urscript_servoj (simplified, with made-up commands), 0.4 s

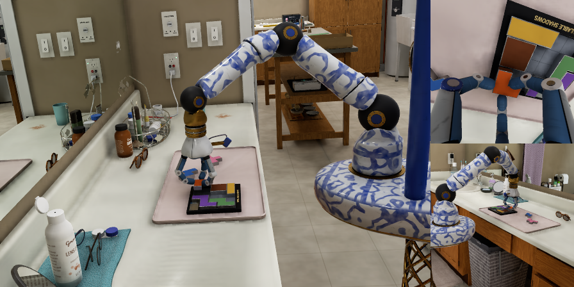R joints -3 45 43 87 -35 60 -46, 512 268 35, 2 0 -100, -19 98 0, 27, tips 0 -22 132, 19 11 133, -19 10 132. Torso joints 489. Base. Camera -143 1350 591, 45 -83 -33, -89 -46 -7
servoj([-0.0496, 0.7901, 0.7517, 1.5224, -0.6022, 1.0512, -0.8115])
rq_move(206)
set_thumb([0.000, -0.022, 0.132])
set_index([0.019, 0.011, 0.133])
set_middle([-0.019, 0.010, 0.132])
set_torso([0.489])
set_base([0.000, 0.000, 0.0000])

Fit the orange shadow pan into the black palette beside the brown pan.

servoj([-0.0630, 0.8114, 0.7471, 1.4848, -0.5980, 1.0877, -0.8220])
rq_move(233)
set_thumb([0.000, -0.019, 0.130])
set_index([0.012, 0.007, 0.129])
set_middle([-0.014, 0.009, 0.130])
